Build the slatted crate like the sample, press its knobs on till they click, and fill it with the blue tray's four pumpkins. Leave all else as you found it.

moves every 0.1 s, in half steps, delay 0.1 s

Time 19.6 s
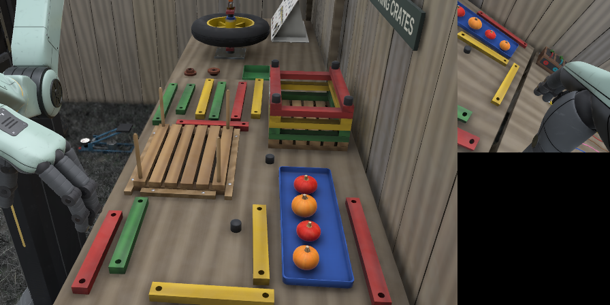C531 R430598381500600500599500483115t519487648i527625649m505626650r484626645e399586454

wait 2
Ri501500500m501500500r500488501
Ri502500500m502500500r500451492
Ri503500500m502500500r502430465
Rm502500500r503440438
Rr504472444
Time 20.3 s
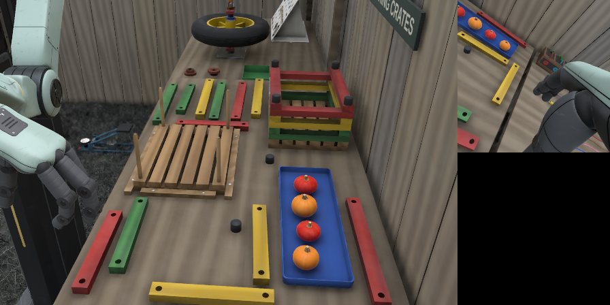C531 R430598381500600500599500483115t519487648i529625649m507626650r483577636e399586454

hold
hold
hold
R500494500
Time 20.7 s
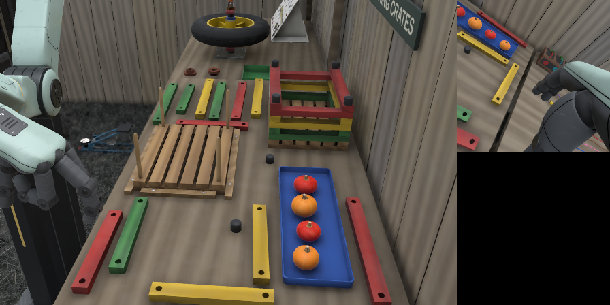C531 R430598381500600500599500483115t519487647i530625649m508626650r487549580e399586454

R500480500e500482500
R500464500e500464500
R500452500e500456498
R500450502e501458496
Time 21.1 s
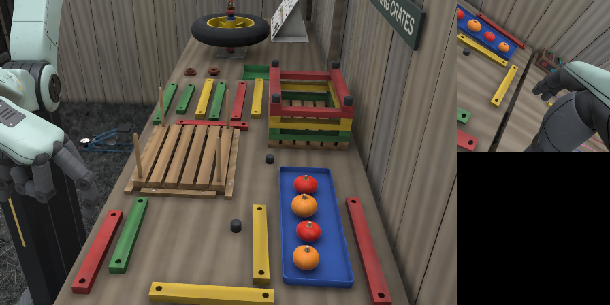C531 R430594381500600500599500483115t519487647i530625649m508626650r487549580e399582454

R500458502e500460500
R500462500e500460502
R500464500e500460502
R500476500e499466504
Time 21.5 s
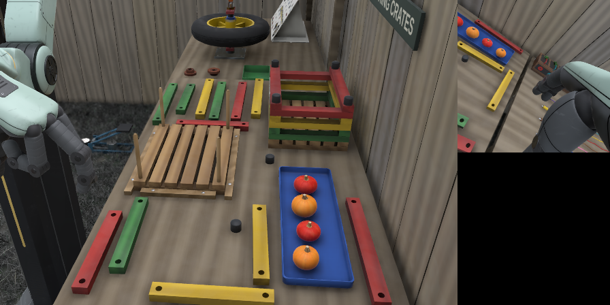C531 R430584381500600500599500483115t519487647i530625649m508626650r487549580e399573454

R500492500
hold
hold
hold
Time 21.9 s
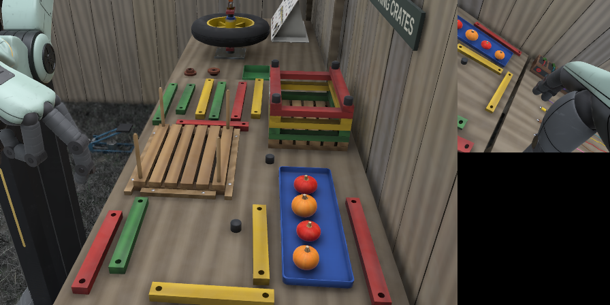C531 R430581381500600500599500483115t519487647i530625649m508626650r487549580e399569455

hold
R504514513t500503501i500495501m500497500
R509530525500498500500t500506501i500491501m500494500
R511546538t500509501i500489500m500491500
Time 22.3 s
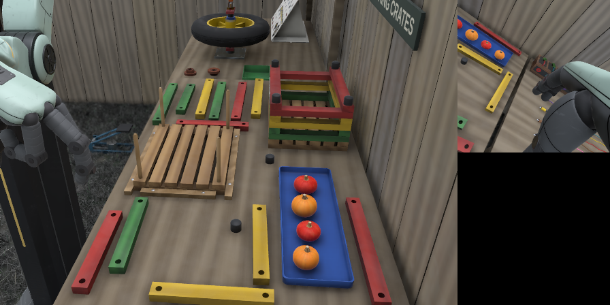C531 R431582382500600500599500483115t519487648i530624650m508625650r487549580e399570456

R514556544500496500500t500510501i500490500m500490500
R517568553500496500500t500510500i500490500m500489500
R520574557500496500500t500511500i500490500m500489500
R520578561500496500500t500510500i500489500m500489500
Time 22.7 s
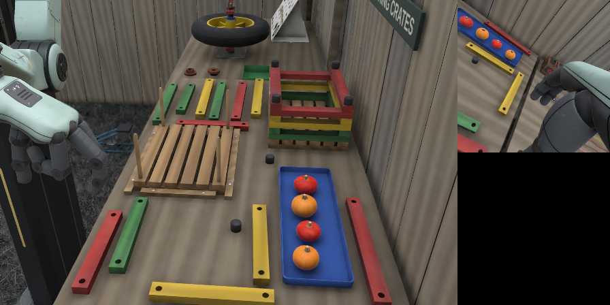C531 R434596393500600500599500486089t520501649i530608650m508611650r487549580e401580471

R519582565500494500500t500510500i500489500m500489500
R521584566t500510500i500489500m500489500
R521584566500496500500t500509500i500489500m500489500
R521582564500494500500t500509500i500489500m500489500
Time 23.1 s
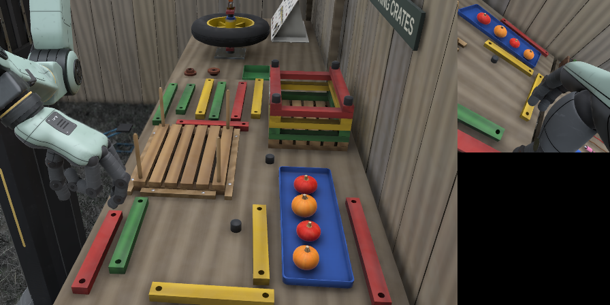C531 R439615407500600500599500489063t520514649i530594650m508597650r487549580e402588488

R519580563500494498500t500509500i500495500m500489500
R518574559t500510500i500496500m500495500
R517568553500496500500t500499500m500499500
R514560546t500507499i500494499m500495499r500500498
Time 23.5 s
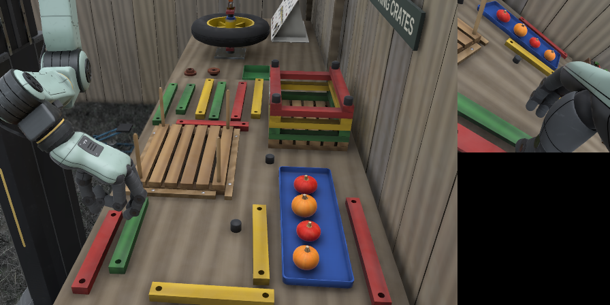C531 R443632421500600500600500493043t520524649i530586650m508586650r487549580e402592503

R511550538500498500500t500501500i501499500m500498500r499500500
R508534527t500503500i500499500m500499500
R506522517t500501500i500502500r500500501
R503510508
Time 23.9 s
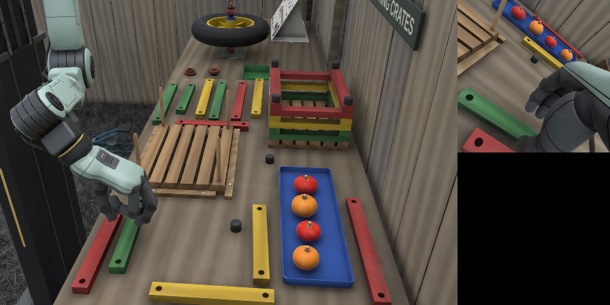C531 R445641428500600500600500494039t520526649i531583650m508584650r486549580e401593509

hold
hold
hold
R500502498501498494500
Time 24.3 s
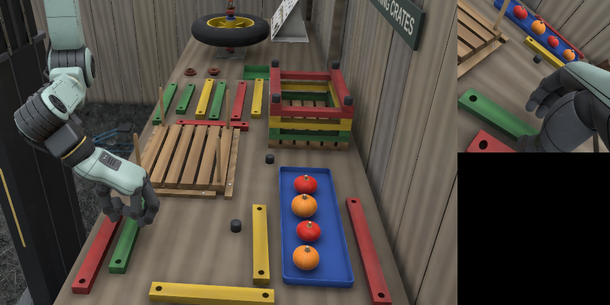C531 R446643429500600500600500494038t520527649i530584650m508585650r487549580e401593510

R500508498499498490500
R500514500500500486500
R500514500501500482500
R500512500498500486500
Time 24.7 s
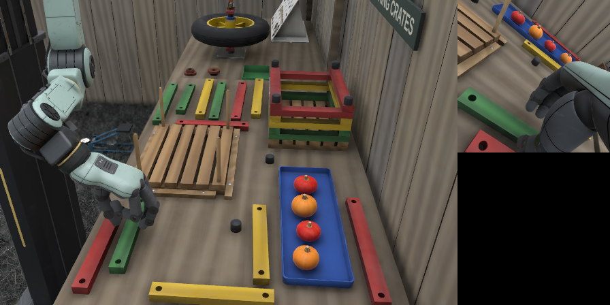C531 R446645429510599500599490495038t520527649i530584650m508585650r487549580e400593510

R500510500497500490500
R500512500
R500514500
R508510499
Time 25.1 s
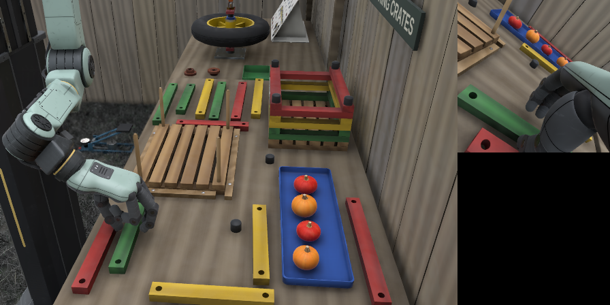C531 R447648429515599499599485495038t520527649i530584650m508585650r487549580e400594511

R516506500501500504500
R512508500502500516500
R504512501500500528500
R500512500499500520500
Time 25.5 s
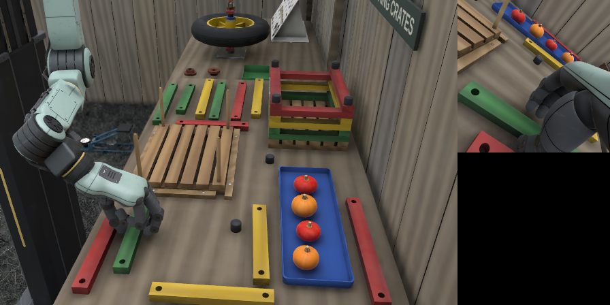C531 R448650429507600500600493495039t520527649i530584650m508585650r487549580e401593510

R498512500
hold
R500502500500500500500
hold
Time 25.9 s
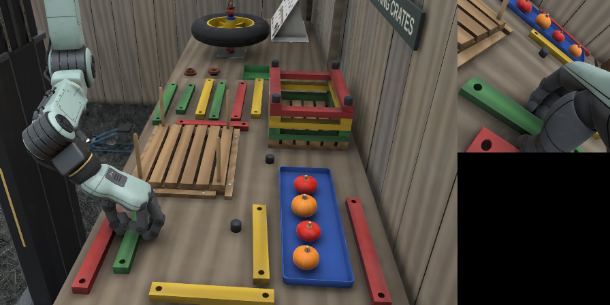C531 R448651429500600500600500495038t520527649i530584650m508585650r487549580e401593509

hold
Rt500502500i500499500m500498500
Rt500506500i500496500m500495500
Rt500509500i500493500m500492500
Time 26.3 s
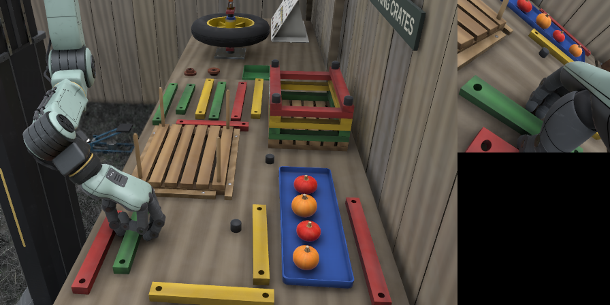C531 R448651429500600500600500495036t520528649i530583650m508583650r487549580e402593509

Rt500505500i500496500m500495500
Rt500505500i500496500m500495500
Rt500506499m500497499
Rt502521494i499491498m500491496r500500497
Rt503534487i498486495m499486493r500500496
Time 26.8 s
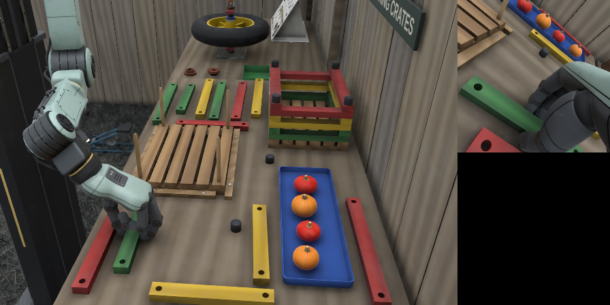C531 R448651429500600500600500495027t520532649i531578650m508578650r487549580e402593509

R502498500500502500500t503535487i498485495m499485493
R508486503500506500500t503533488i498484495m499484494r500500497
R517472506500512500500r500500497
R529464510500520500500t503531489r500500497
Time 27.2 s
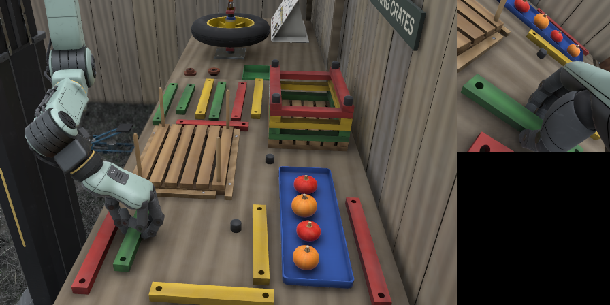C531 R449650429500600500600500492024t520535648i530578650m508578650r487549575e401593510

R540460514500524500500t503530489i498485495r500500497
R550460519500528500500t502528490m500486494r500501497
R560460521500532498500t502527491i499486496r500501497
R567460524500536498500t502526492i499487496m500487495r500501497
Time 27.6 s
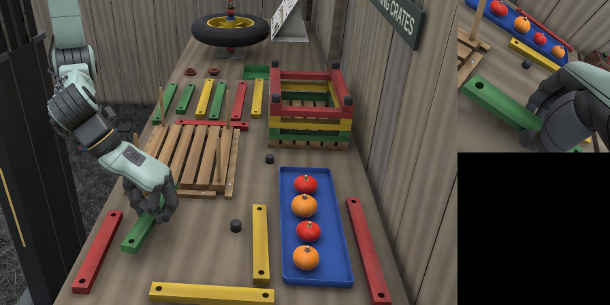C531 R461640433500600500595500469024t520535648i530578650m508578650r487550571e401594517

R573462526500538500500r500501497
R579462529500538500500t502525492
R582464532500536498500t502524492i498488496m499488495r500502498
R584466534498536498500
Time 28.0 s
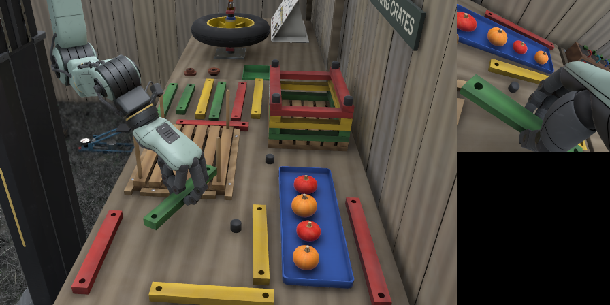C531 R478632439500600500583501444024t520534649i531578650m508577650r487551568e401594520

R584466534498536498500
R588466537500536498500t502525492m499487495
R589468539502536498500t502527491i499487496
R589470539502538498500
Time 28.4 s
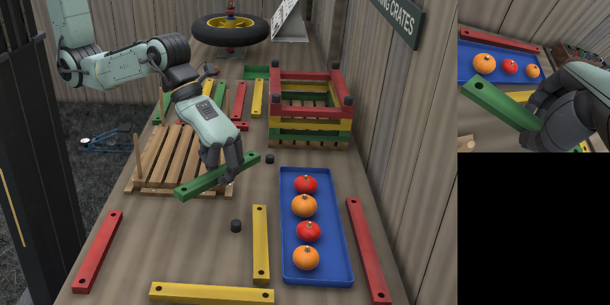C531 R495625446500600500566500425024t520534649i530578650m508577650r487552567e405594517

R589470539500538498500
R587470539500536500500
R584472538500536500500
R578474535500536500500
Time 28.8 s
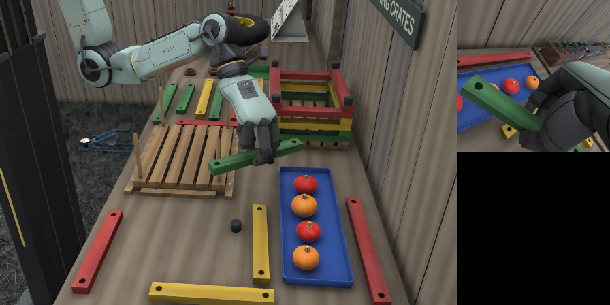C531 R514619454500600500543500409024t520534649i531577650m508577650r487552567e420591512

R574476535502536500500
R568478532502534500500
R561480529500530500500
R551482523500524498500t502526492
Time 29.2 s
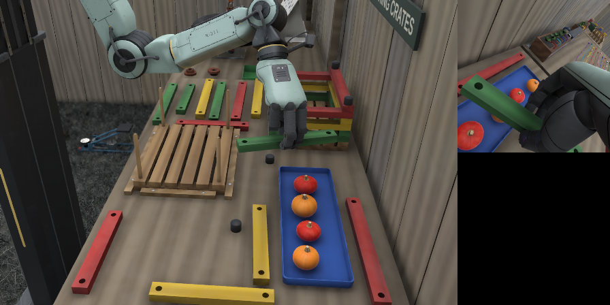C531 R530614462500600500517500401024t520534649i531577650m508577650r487552567e440585511

R542486520500520498500
R528490514500516500500
R519494509500510500500
R510496503
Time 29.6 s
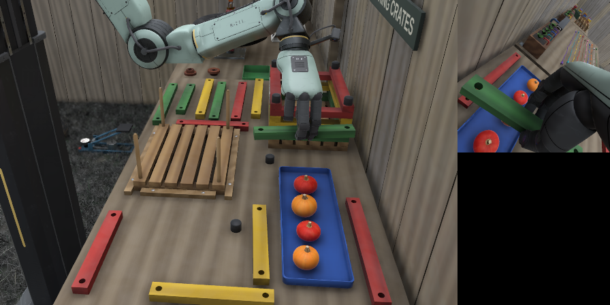C531 R538611466500600500502500400024t520534649i531577650m508577650r487552567e451579512

hold
hold
hold
hold
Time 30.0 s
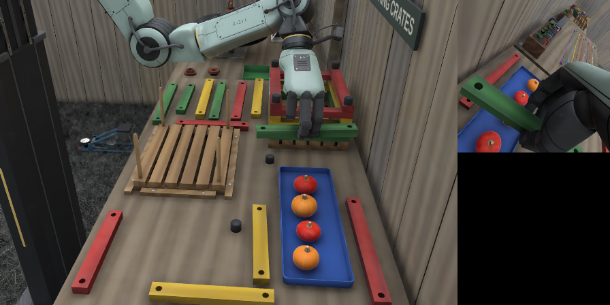C531 R539611466501600500501500400024t520534649i531577650m508577650r487552567e453578512

B498500500
B491500498
B481500496
B470500494
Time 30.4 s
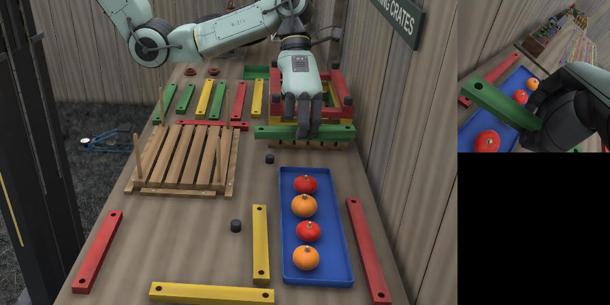C531 R536612466500600500501500400024t520534649i531577650m508577650r487552567e449578512

B461500493
B454500491
B448501490
R500500500 B444501489
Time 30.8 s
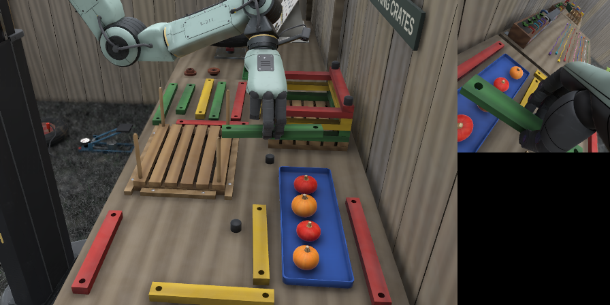C531 R514611465501600500498500400024t520534649i531577650m508577650r487552567e429578514

B443501490
B443501491
Rt503525492 B445500491
B449500492
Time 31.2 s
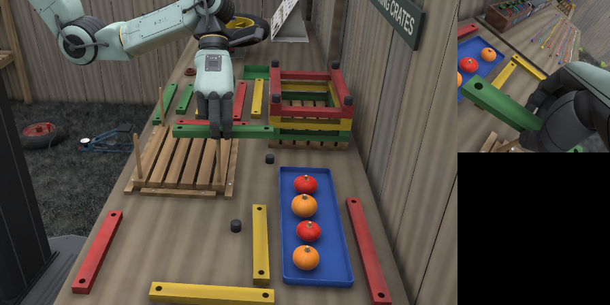C531 R487611466501600500495500400024t520534649i531577650m508577650r487552567e404578517

B456500491
B464500492
B473500494
B483500496
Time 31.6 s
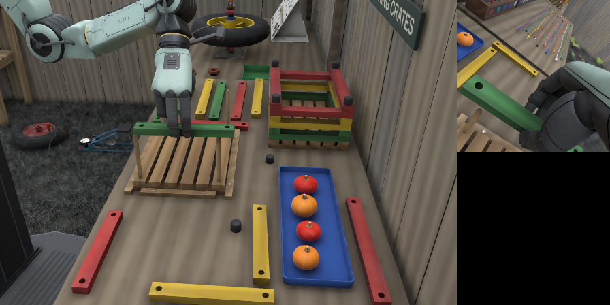C531 R469611467501600499493500400024t520534649i531577650m508577650r487552567e387578520

B493500498
hold
hold
hold
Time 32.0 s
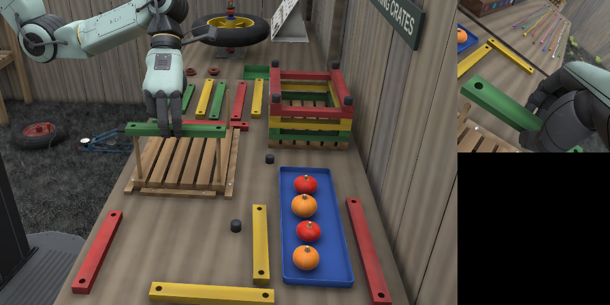C531 R468611466501600499493500400024t520534649i531577650m508577650r487552567e386578520

hold
hold
R496504512
R497512520502500502500
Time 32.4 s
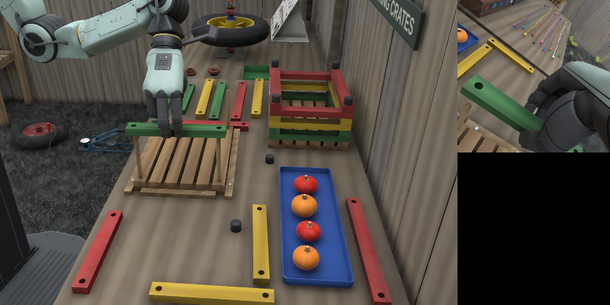C531 R467611467501600500493500400024t520534649i531577650m508577650r487552567e385579520

R497512518
R498506512500500502500
R497504508
R500508502
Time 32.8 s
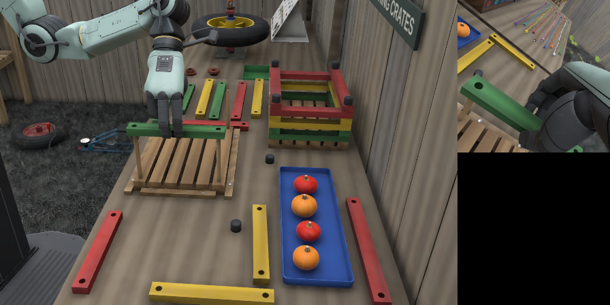C531 R467613470499600500493500400024t520534649i531577650m508577650r487552567e385579522

R500512500
R500516500
R500522500
R500528500
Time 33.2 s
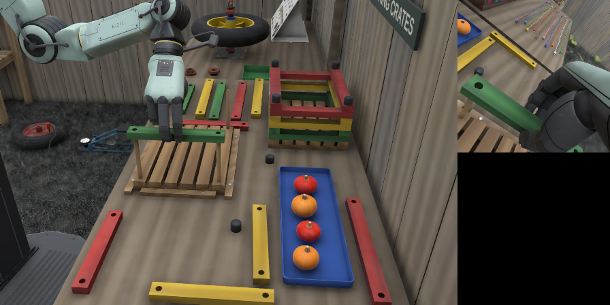C531 R467617470499600500493500400024t520534649i531577650m508577650r487552567e384580522

R498542500
R498560500
R500574500
R500578500
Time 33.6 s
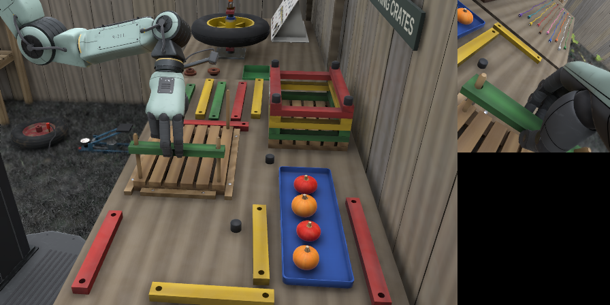C531 R467627470499600500493500400024t520534649i531577650m508577650r487552567e383580522

R500570500
R500556500
R500538500
R500524500
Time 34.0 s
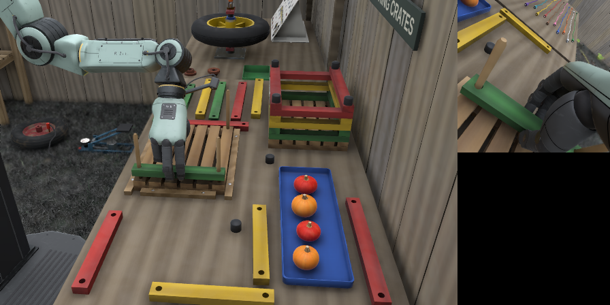C531 R467643470499600500493500400024t520534649i531577650m508577650r487552567e382581522

hold
R500500500
hold
hold
R500500500t502520494i498490497m500491496
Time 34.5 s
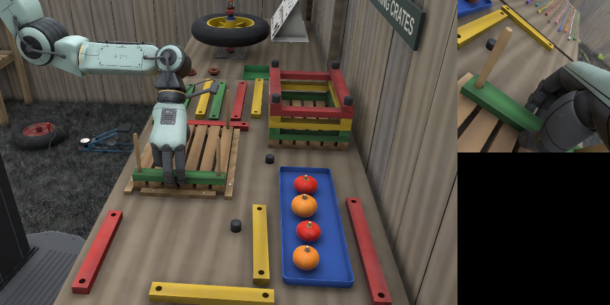C531 R467644470499600500493500400024t520534649i531577650m508577650r487552567e382581522

Rt501507499i499497499m500497499
Rt500499500i500501500m500501500
hold
Ri500501500m500501500
Rt500500499i500501500m500501500
Rt500498500i500503500m500503500
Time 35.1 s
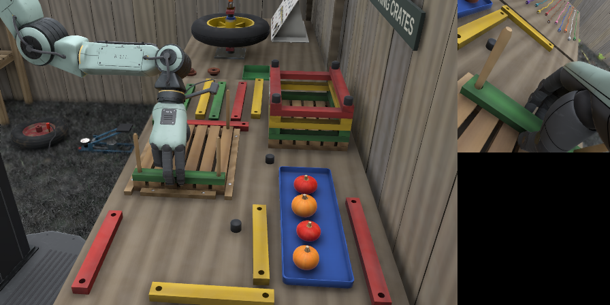C531 R467644470499600500493500400029t520532649i531579650m508579650r487552567e382581522

Rt500494500i500505500m500506500r500498504
Rt500495500m500505500r500497507
Rt500497500r500497509
Rr500499507
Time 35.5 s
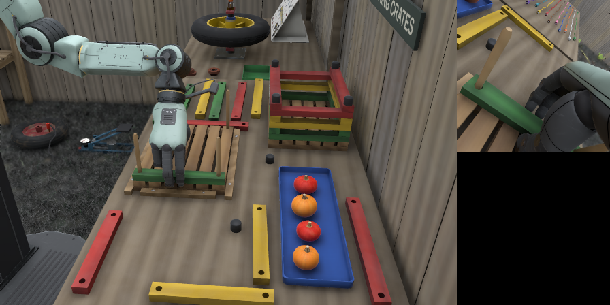C531 R467644470499600500493500400038t520527649i531584650m508584650r487550571e382581522

Rt500501500r500500505
Rr500500503
hold
Rr500500501
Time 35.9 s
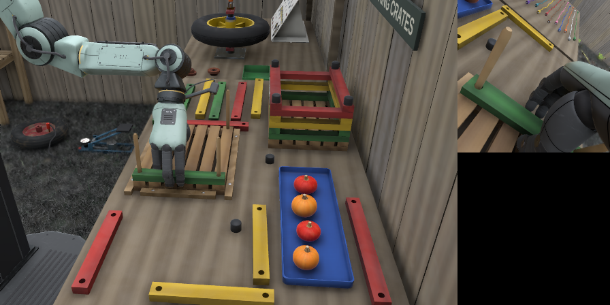C531 R467644470499600500493500400038t520527649i531585650m508585650r487549579e382581522

Rr500500501
R500490500e500490500
R500474500e500474500
R500460500e500462500
R500456500e500460500
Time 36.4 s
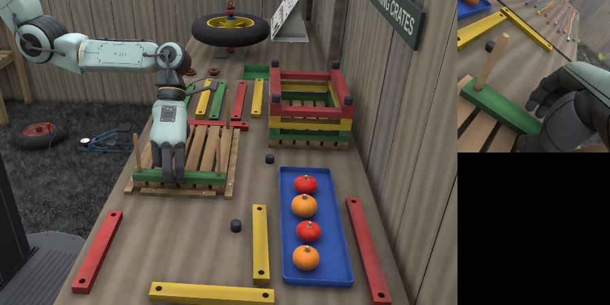C531 R467640470499600500493500400038t520528649i531585650m508585650r487549580e382576522

R500460500e500460500
R500472500e500466500
hold
hold
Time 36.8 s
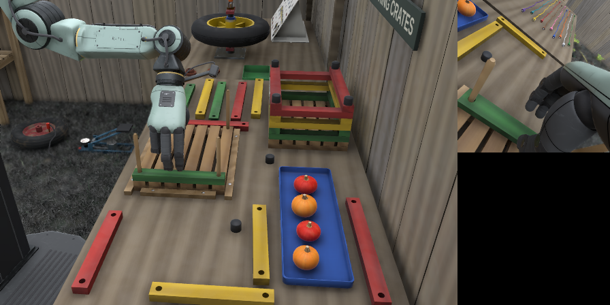C531 R467633470499600500493500400038t520528649i531585650m508585650r487549580e382569522

hold
hold
R497500520500492500500
R496502542500484500500
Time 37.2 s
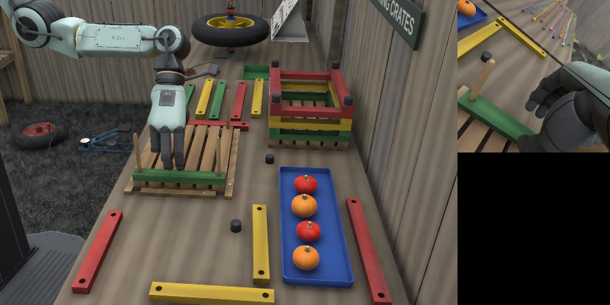C531 R467633471499600500493500400038t520528649i531585650m508585650r487549580e381570523

R495506562500480500500
R497506576500476500500
R496508588502470500500
R495508596502468500500
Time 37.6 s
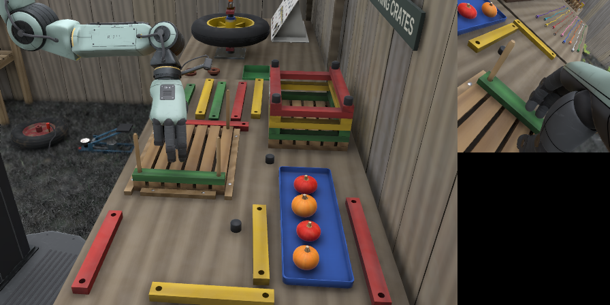C531 R466634483499600499508499400038t520528649i531585650m508585650r487549580e375574528

R494508602500466500500
R495508608500464500500
R495508608502462500500
R495508608502462500500
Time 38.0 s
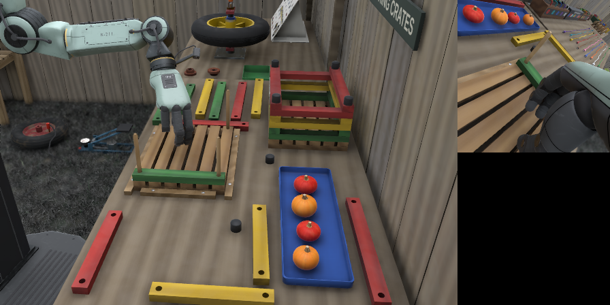C531 R465636508499600499537499407038t520528649i531585650m508585650r487549580e363578535

R493508608502462500500
R493508608502462500500
R495508608502462498500
R495510608502464500500
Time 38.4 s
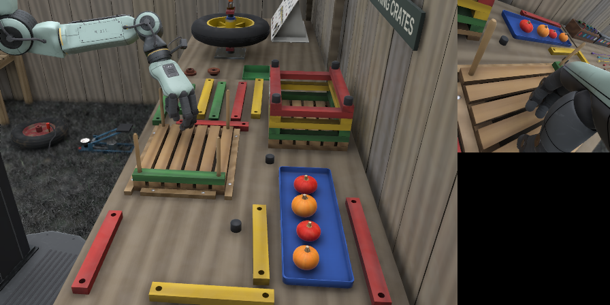C531 R464637532499600499562499422038t520528649i531585650m508585650r487549580e357580539

R495508608502464500500
R495508608504462501500
R493508608504462501500
R493508608502462500500
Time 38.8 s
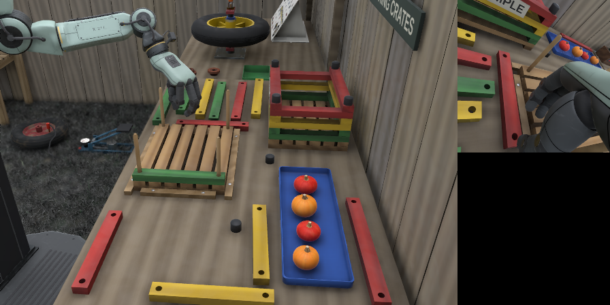C531 R463639554499600499579500439038t520528649i531585650m508585650r487549580e355580542

R493508608502462500500
R493508606502464500500
R494508602502466498500
R495508596504466501500
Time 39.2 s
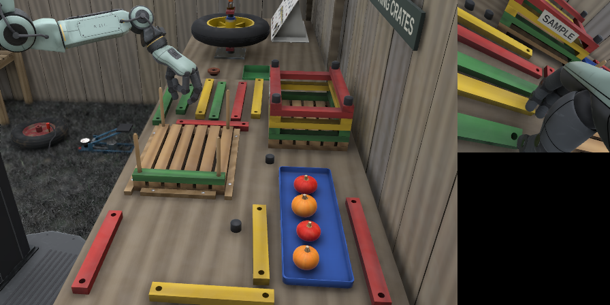C531 R461641577499600499593500464038t520528649i531585650m508585650r487549580e355580546

R495506582502470500500
R496504568502476500500
R499502550502482500500
R500502530502488500500
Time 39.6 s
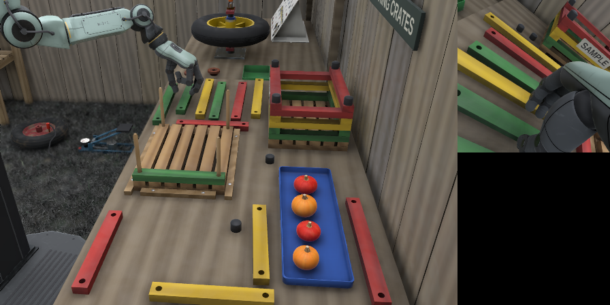C531 R460642596500600499599500486038t520528649i531585650m508585650r487549580e357579550

R500502514
hold
hold
hold
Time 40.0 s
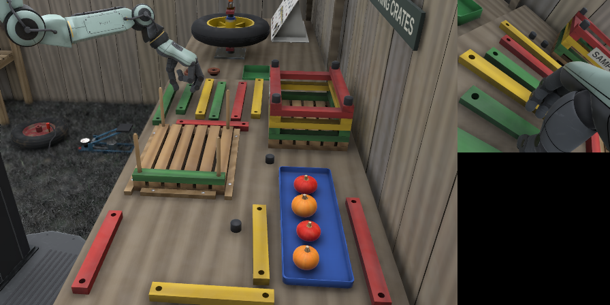C531 R460643600500600500600500491038t520528649i531585650m508585650r487549580e358578551

hold
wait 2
R500500498
hold
hold
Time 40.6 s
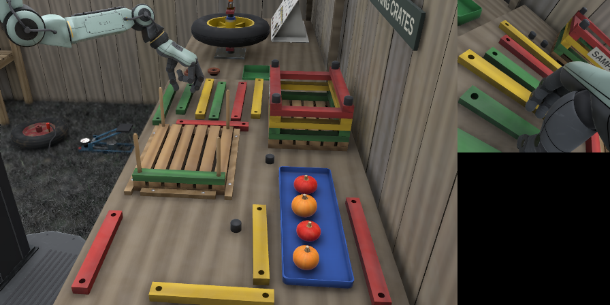C531 R460643600500600500600500491038t520528649i531585650m508585650r487549580e358579551

hold
R500508500
R502518500
R502530500
R502536500
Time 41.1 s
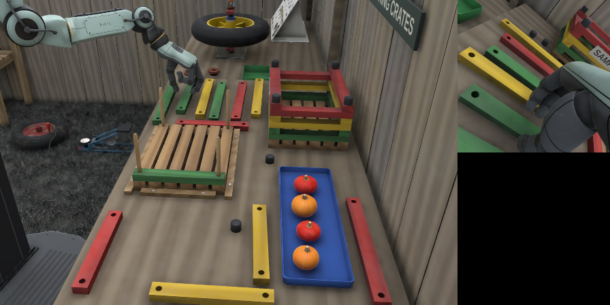C531 R460645600500600500600500491038t520528649i531585650m508585650r487549580e358578551

R502532500
R502520500
R500508500
hold
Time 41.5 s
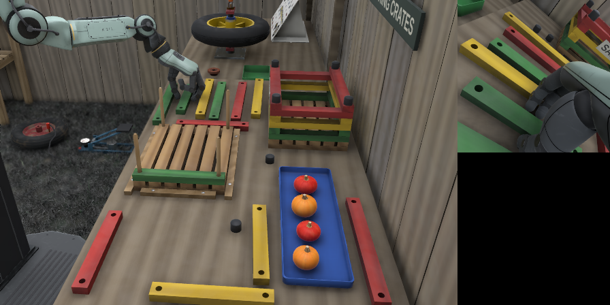C531 R461651600500600500600500491038t520528649i531585650m508584650r487549580e360578552

hold
hold
Rt500503500i500497500m500498500
Rt500507500i500494500m500496500
